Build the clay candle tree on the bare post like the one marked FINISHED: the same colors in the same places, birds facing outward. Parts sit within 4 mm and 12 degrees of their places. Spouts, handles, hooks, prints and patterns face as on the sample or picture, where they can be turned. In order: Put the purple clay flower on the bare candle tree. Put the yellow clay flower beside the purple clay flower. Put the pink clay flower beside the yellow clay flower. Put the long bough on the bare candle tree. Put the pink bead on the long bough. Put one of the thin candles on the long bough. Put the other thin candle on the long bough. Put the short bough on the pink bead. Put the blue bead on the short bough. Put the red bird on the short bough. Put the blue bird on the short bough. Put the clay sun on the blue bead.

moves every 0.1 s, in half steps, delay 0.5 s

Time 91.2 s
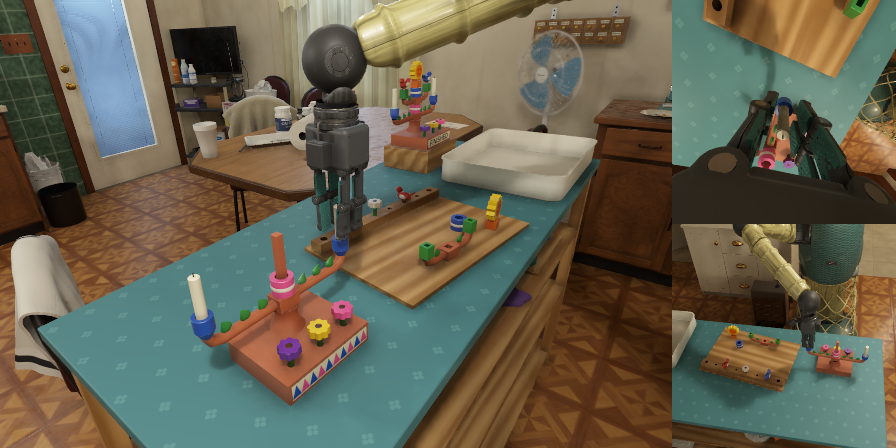C526 R499570396499600499573500432027e615481407

R578482547502504499517e578488530
R592496552500506497500
R593504554499506498500
R591516555500506500500e589508534
R590524553502506499500e586514534
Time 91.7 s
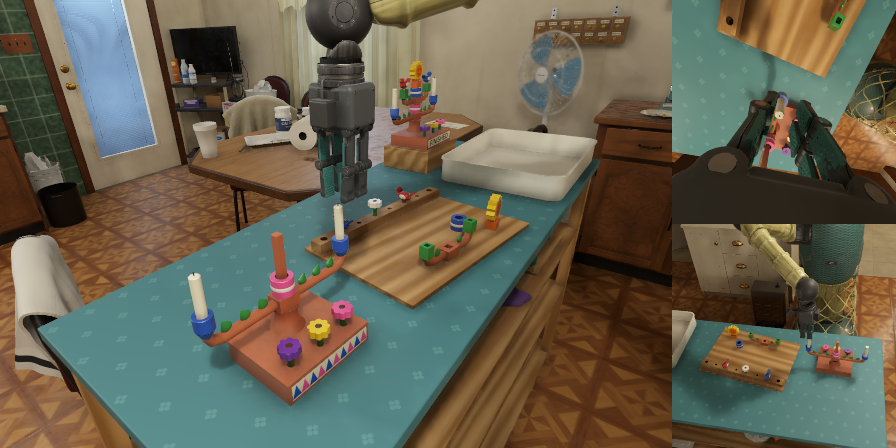C526 R503555399499600499573500432027e624475408

R587534553500506497500e579520531
R581544547500506497500e573524529
R573560543e564530528
R563572536502504499500e550534525
R547586528
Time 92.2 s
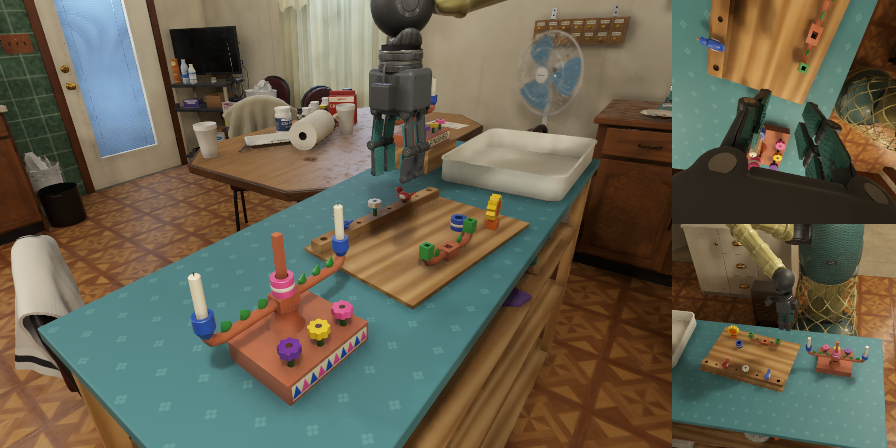C526 R525556412499600499570500429044e644475415

R530588518
R514576509
R507562503e495524514
R502542499
R500524500
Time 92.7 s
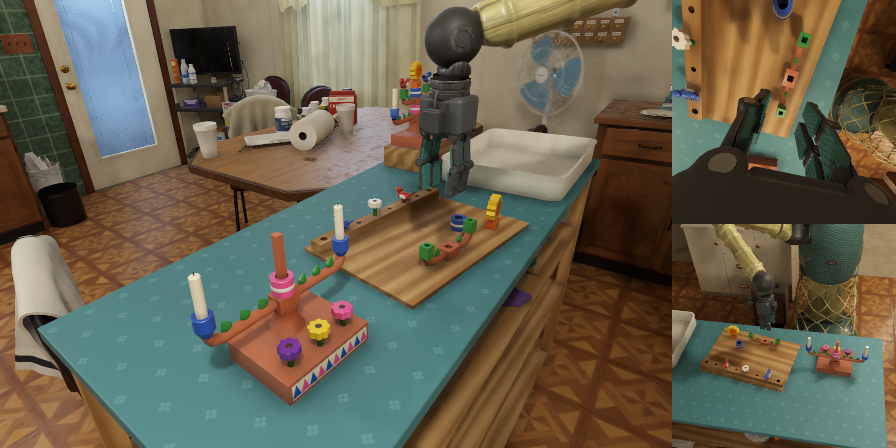C526 R548572425500600500566500425044e664484424

R499510498
hold
hold
hold
R500510500
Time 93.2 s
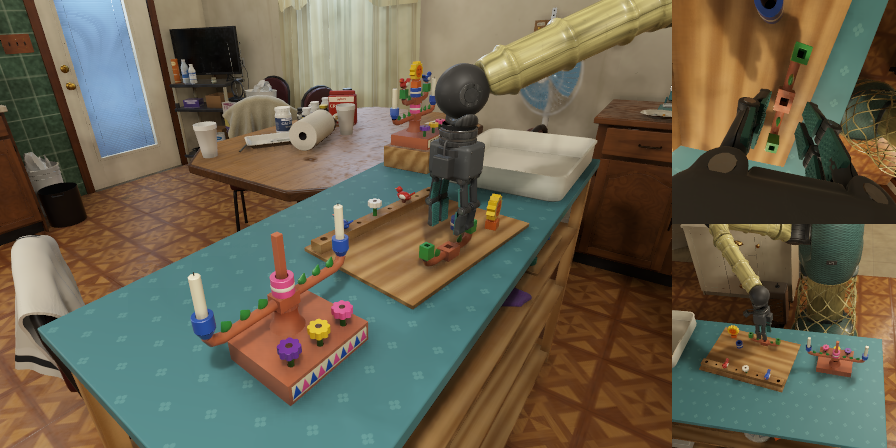C526 R551589427500600500566500425044e664489427

R500522500
R500536500
R500544500
R502544499e491522509
R500536497
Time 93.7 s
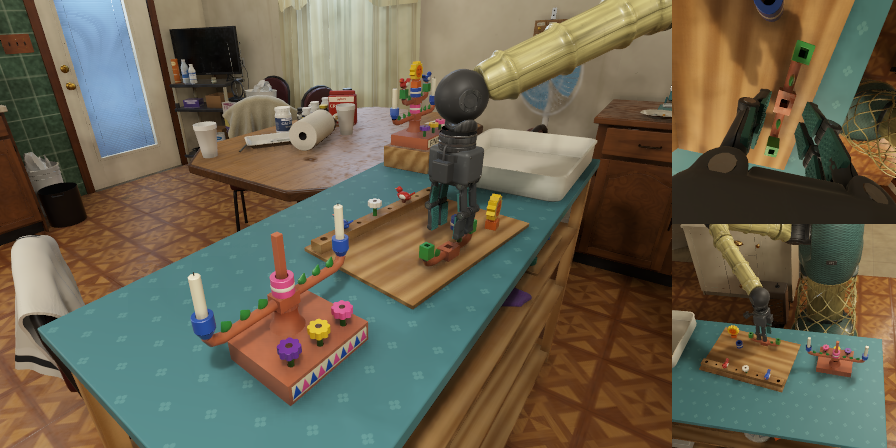C526 R551591427500600500566500425044e663489427

R500524500
R499514498500498500500
hold
hold
R500500500500500500480
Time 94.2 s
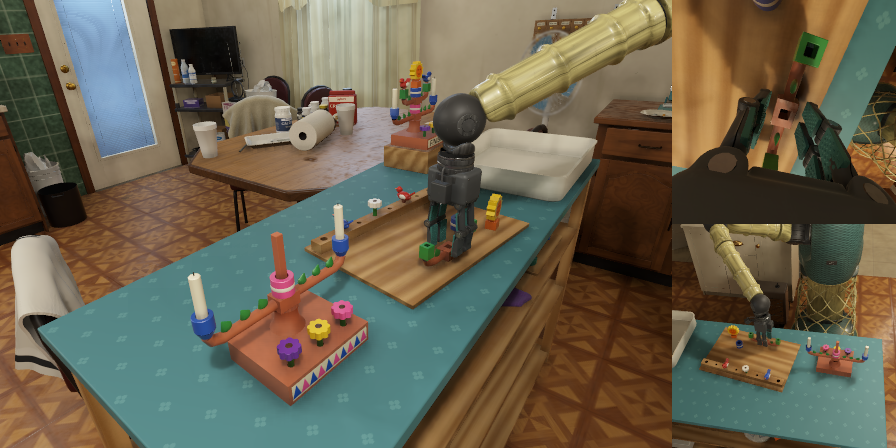C526 R551601427500600500566500425044e660494429

hold
hold
hold
hold
hold
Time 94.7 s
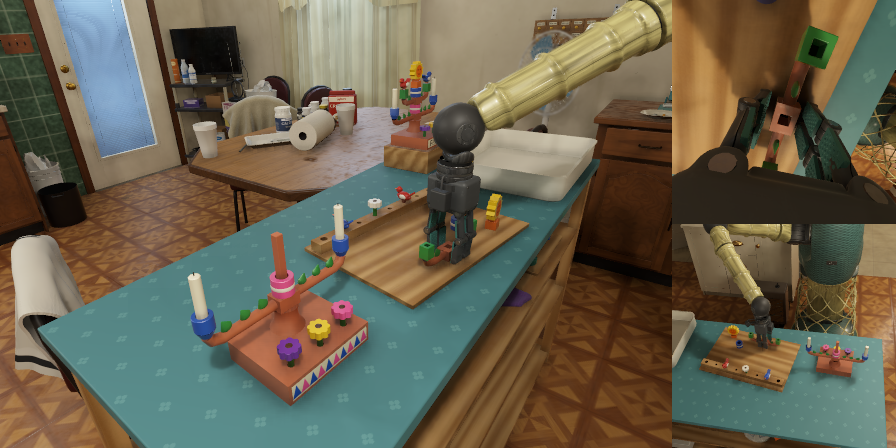C526 R551603427500600500567500426044e660494429

R499488498500500500494
R499474498
R498448497
R494428495e513476491
R482410486e505470486
R474404477e493464480
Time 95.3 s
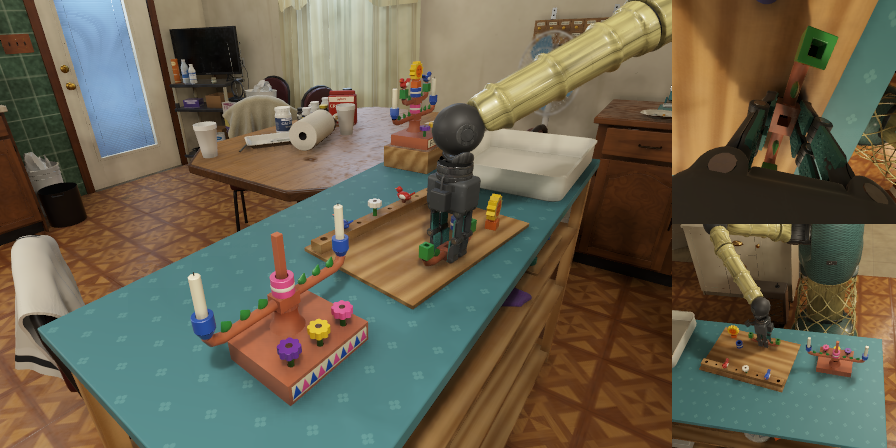C526 R551604427500600500567500426028e659494429

R459404468e477458475
R449410460e463460473
R440420454500498500500
R434432449500496500500
R429440445500496500500
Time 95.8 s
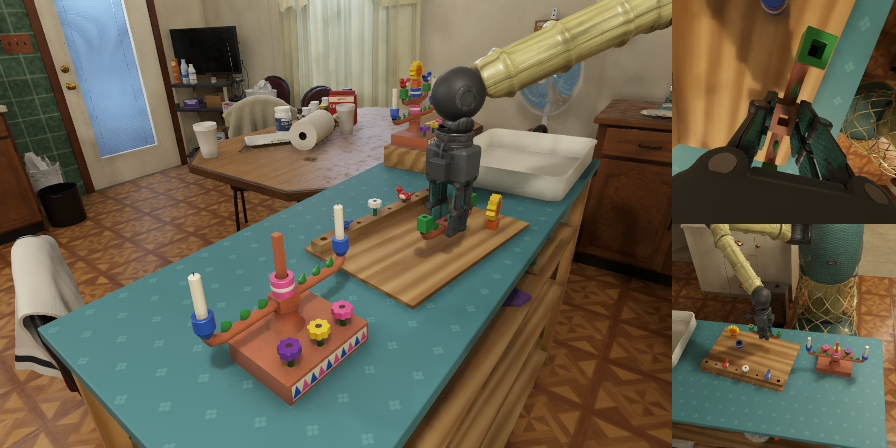C526 R548586425500600500567500426028e662489427

R425448443500496500500e431478469
R419456440e428484468
R419462440498496501500e424484463
R418466438e422486460
R416468435500496500500e421490459
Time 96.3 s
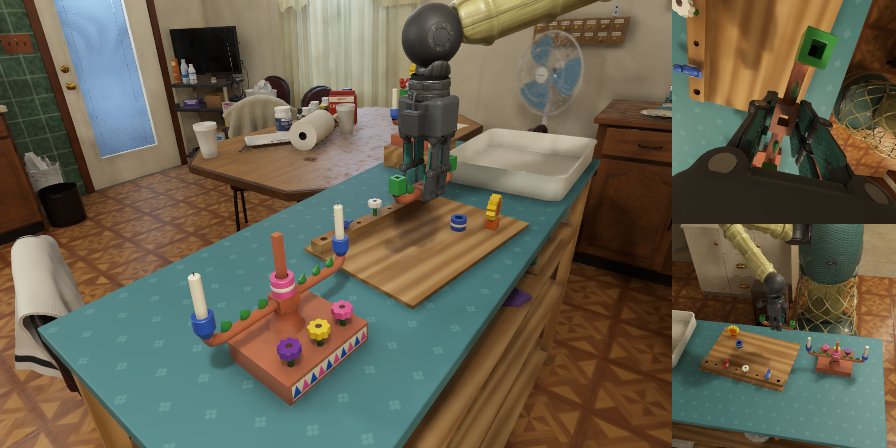C526 R533565414500600500568500427028e651478419

R416474435501496502500e420494457
R414476436501496502500e420498454
R416482438500496500500e419504453
R416486435498496501500e419506450
R417498436e422512450
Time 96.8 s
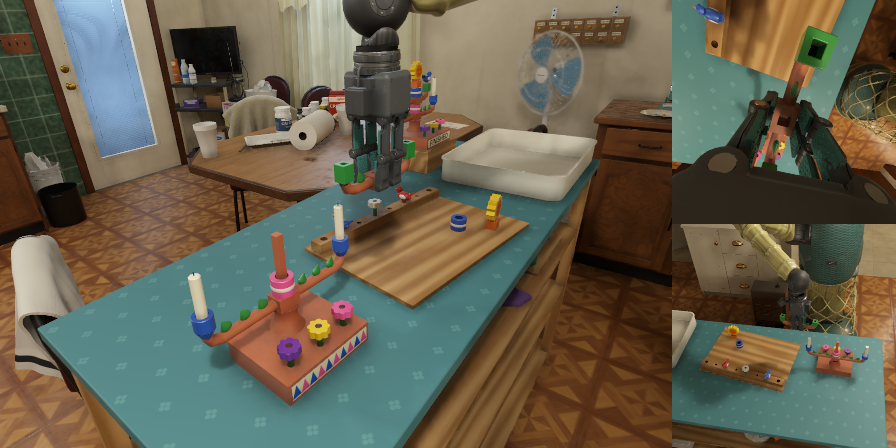C526 R509553396501600500571499429028e626473407

R423508442501498502500e427518454
R444526457
R464538474
R486534491
R498522497
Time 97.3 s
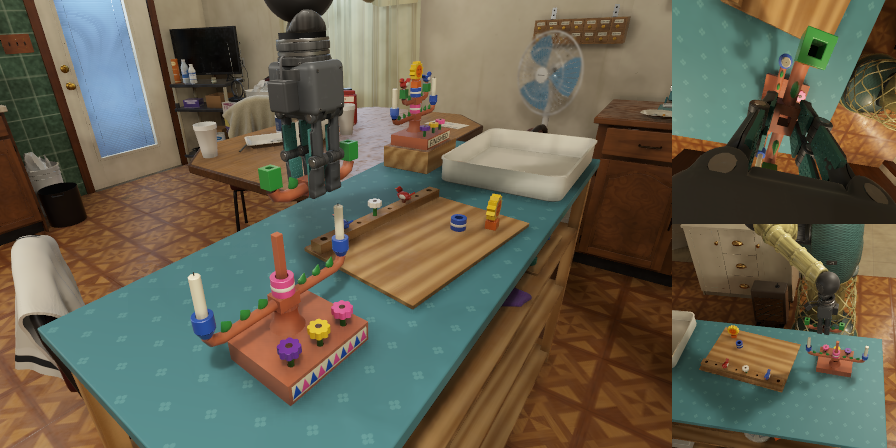C526 R486549379501600499573499432028e604474394

R502508499
hold
hold
R500500500
R500502500
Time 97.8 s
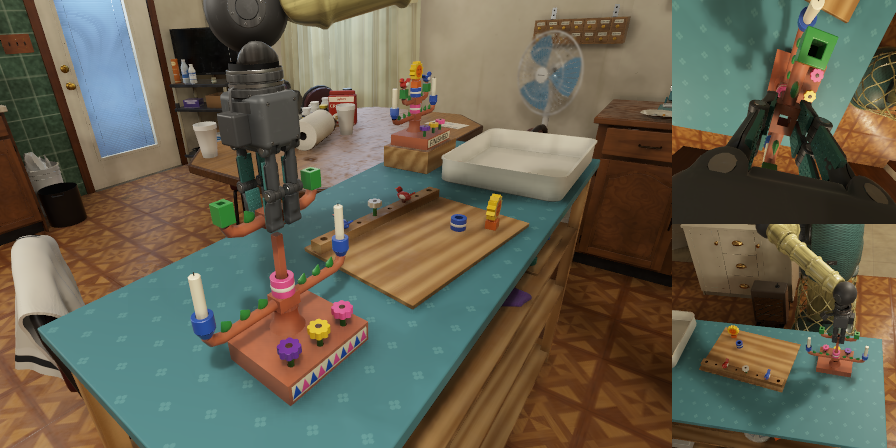C526 R477556373501600500574500432028e594478389

R500506500
R500506500
R503506500
R502508499
R500508500
R500508500
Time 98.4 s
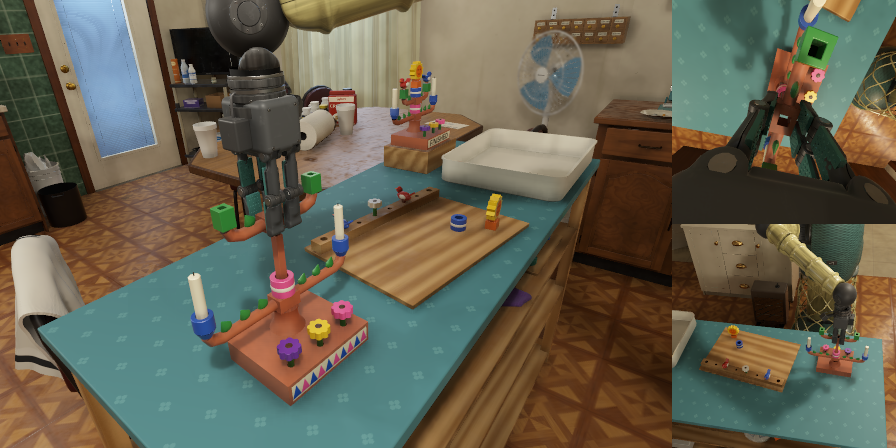C526 R477557373500600500574500432028e594478389

R500510500
R502510499
R499506498
hold
hold
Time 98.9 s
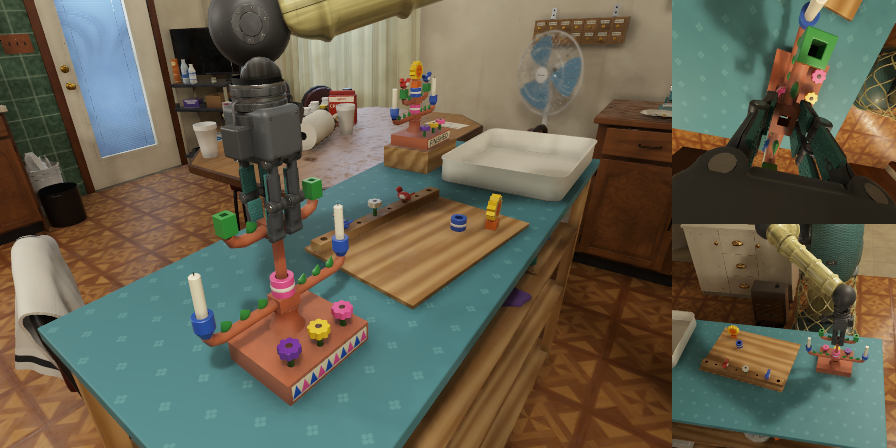C526 R477560373500600500574500432028e594479389

hold
R500508500
R500520500
R500534500
R500540500e495520511
R500542500
